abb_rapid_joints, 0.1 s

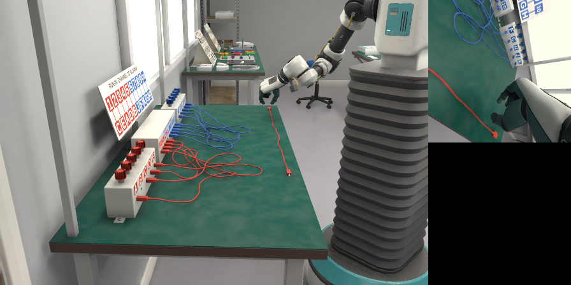R joints -30 36 126 -17 -96 51, 217 -467 76, -37 -38 -85, 72 -69 0, 12, tips 15 28 125, 15 66 125, 6 44 75, -10 40 66, -21 39 59. Torso joints 387. Base. Camera 1492 631 507, -61 -71 -35, -75 66 -1
MoveAbsJ [-30.0,36.1,125.8,-16.8,-96.5,50.5], vmax, fine, tool0;
g_MoveTo 11.9;
Set_thumb [14.9,27.8,124.5];
Set_index [14.9,65.8,125.0];
Set_middle [6.5,43.7,74.6];
Set_ring [-10.2,40.4,66.1];
Set_little [-21.0,39.4,59.4];
Set_torso [387.3];
Set_base [0.0,0.0,0.0];

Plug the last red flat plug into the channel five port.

MoveAbsJ [-29.9,36.0,125.8,-16.9,-96.5,50.4], vmax, fine, tool0;
g_MoveTo 11.7;
Set_thumb [15.0,27.8,124.5];
Set_index [14.5,66.1,125.0];
Set_middle [6.4,44.4,74.1];
Set_ring [-10.3,40.4,66.0];
Set_little [-20.6,39.5,59.6];
Set_base [-29.6,-21.6,-0.1];
